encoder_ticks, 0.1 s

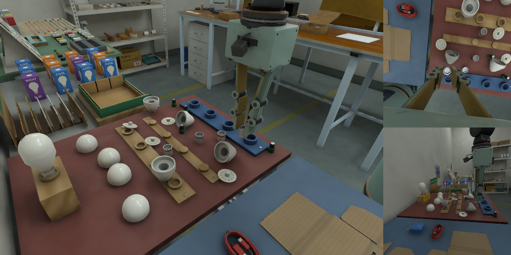R joints 47 25 133 3 22 -50, 400 -394 109, 2 0 -100, 0 -100 0, 25. Torso joints 115. Base. Camera 813 -87 436, -51 -65 -57, -79 61 0
2587,2329,3557,2078,2294,1483,25,115,0,0,2048

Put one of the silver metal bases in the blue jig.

2629,2335,3585,2041,2269,1476,20,115,0,0,2048
